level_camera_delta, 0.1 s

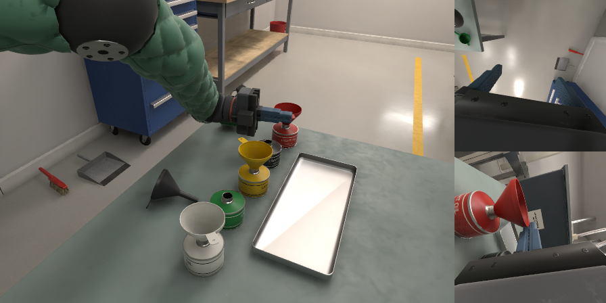R 149 359 694, 96 -1 -28, -1 -100 0, 0. L -368 1 1024, 0 100 0, -83 0 56, 110. Camera 460, 1 55 83, 100 -1 0

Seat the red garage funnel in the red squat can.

R501500500500500500515 L500500500500500500500
